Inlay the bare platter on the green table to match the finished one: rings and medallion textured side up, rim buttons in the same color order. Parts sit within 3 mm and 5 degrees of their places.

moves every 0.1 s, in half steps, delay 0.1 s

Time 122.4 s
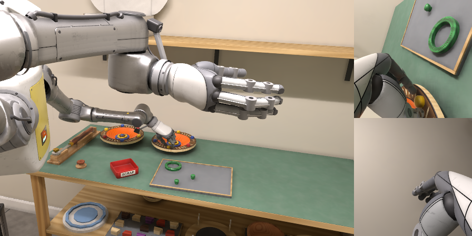C521 R537532379597500525525513404104t509490633i525612635m507613635r489613631e431521325 L496675614527587541413503549015t515471634i517427636m507453579r489457571e375626597

L490436504500492500500e494486509
L479426510500488500500t500501500e486484509
L455424526500482500500t499504500i499496500
L434432542500476500500t499507500i500492500
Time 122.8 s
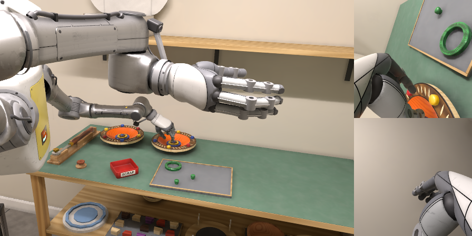C521 R537532379597500525525513404104t509490633i525612635m507613635r489613631e431521325 L494664615525587542411504545018t515473634i517425636m506453580r489457571e373623599

L419450552500470500500t498510500i499490500
L415462557500468500500t498511500i500489500
L412472559500466500500t498511500i500490500
L409478559501466501500t498511500i500490500
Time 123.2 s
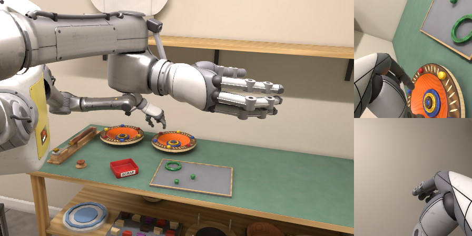C521 R536532379597500525525513404104t509490633i525612635m507613635r489613631e431521325 L478652626517587546404504527034t513484634i516414636m506453580r489457571e360618601

L409480559503466500500t498511500i500490500
L408482561503466500500t498511500i500489500
L408482561501468501500t498510499i500489499e449500484
L409482559501472501500t498510499i500490499e453496485
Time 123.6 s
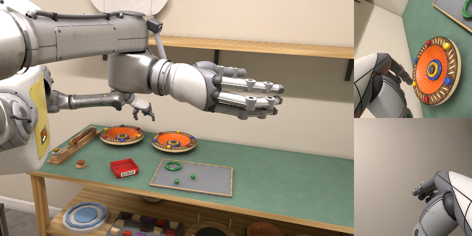C521 R537532379597500525525513404104t509490633i525612635m507613635r489613631e431521325 L459648638505587549400505503055t511498634i516400636m506453580r489457571e347617598

L417484554501476501500t499509499i500491499e455490489
L424486549501482501500
L434488542501488501500
L443488536
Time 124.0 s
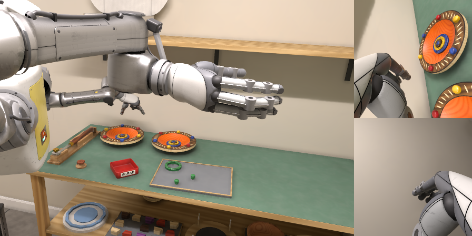C521 R536532379597500525525513404104t509490633i525612635m507613635r489613631e431521325 L442644650497587550401504486073t509510633i516389635m506453580r489457571e336614596

L452490529
L465492522
L480494512
L492496503
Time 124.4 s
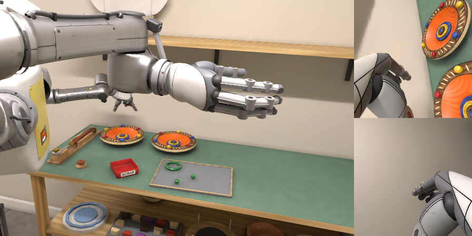C521 R536532379597500525525513404104t509490633i525612635m507613635r489613631e431521325 L432643657495587550401504484073t509510633i516390635m506453580r489457571e330611595

hold
hold
hold
hold
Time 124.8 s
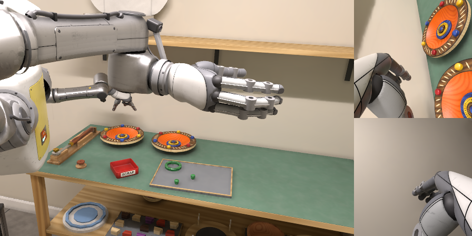C521 R537532379597500525525513404104t509490633i525612635m507613635r489613631e431521325 L431642657495586550401504484073t509510633i516390635m506453580r489457571e329610595

hold
hold
hold
hold
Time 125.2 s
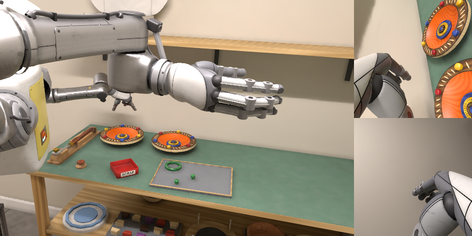C521 R536532379597500525525513404104t509490633i525612635m507613635r489613631e431521325 L431642657495586550401504484073t509510633i516390635m506453580r489457571e329610595

done
